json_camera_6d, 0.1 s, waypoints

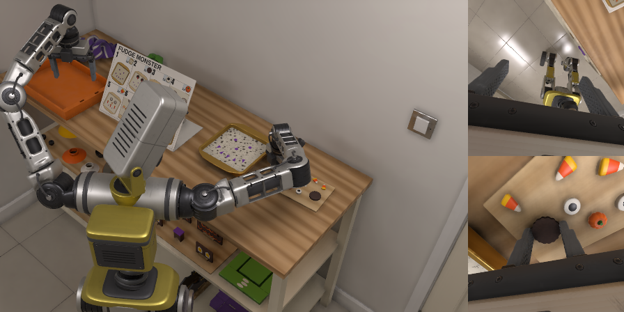R 167 65 2071, 0 71 70, 53 59 -61, 42. L -512 -261 1749, -4 73 68, 100 8 -3, 110. Base. Camera 1477, 4 -73 -68
{"right": {"position": [0.167, 0.065, 2.071], "rotation": [0.848, -0.371, 0.378, 0.530, 0.593, -0.607], "gripper": 0.042}, "left": {"position": [-0.512, -0.261, 1.749], "rotation": [0.074, -0.679, 0.731, 0.996, 0.079, -0.027], "gripper": 0.110}, "base": [0.000, 0.000, 0.000]}

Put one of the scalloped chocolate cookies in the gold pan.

{"right": {"position": [0.168, 0.057, 2.064], "rotation": [0.847, -0.380, 0.372, 0.532, 0.593, -0.604], "gripper": 0.034}, "left": {"position": [-0.512, -0.261, 1.749], "rotation": [0.074, -0.679, 0.731, 0.996, 0.079, -0.027], "gripper": 0.110}, "base": [0.000, 0.000, 0.000]}
